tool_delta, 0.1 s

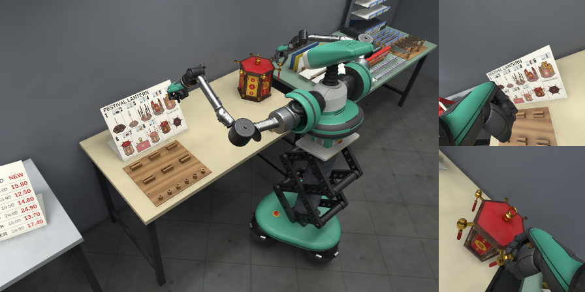R 402 1077 1857, 0 100 -1, -78 1 63, 11, tips 15 34 124, 24 59 125, 7 61 125, -10 43 57, -22 42 52. L -170 994 1335, 0 100 1, 91 1 -42, 0, tips 21 -44 80, 17 -46 124, 6 -44 74, -10 -40 67, -22 -39 60. Base. Camera 1323, 2 69 72, 100 -3 0

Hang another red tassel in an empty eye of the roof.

R501498527500500500489t500504499i500499499m499496498r500500499l500499500 L500500500500500500500t500500500i500499500m500500500r500500500l500500500 B500500500
